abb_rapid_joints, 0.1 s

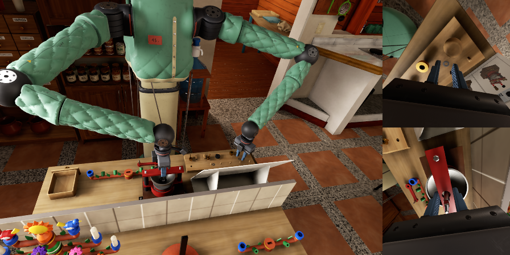R joints 82 35 -108 114 -107 72 -7, 632 -56 203, 0 0 -100, 100 0 0, 32. L joints 65 72 -114 120 54 -55 2, 472 412 46, 0 0 -100, 87 49 0, 28. Torso joints 887. Base. Camera 1236 -127 975, -73 21 -65, 21 97 9
T_ROB_R: MoveAbsJ [81.7,34.9,-108.2,114.1,-106.8,71.8,-6.7], vmax, fine, tool0;
T_ROB_R: g_MoveTo 31.9;
T_ROB_L: MoveAbsJ [65.3,71.8,-114.0,120.2,53.7,-55.4,1.5], vmax, fine, tool0;
T_ROB_L: g_MoveTo 28.3;
Set_torso [887.4];
Set_base [0.0,0.0,0.0];

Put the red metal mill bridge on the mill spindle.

T_ROB_R: MoveAbsJ [81.6,34.9,-108.2,114.0,-106.7,71.8,-6.8], vmax, fine, tool0;
T_ROB_R: g_MoveTo 21.1;
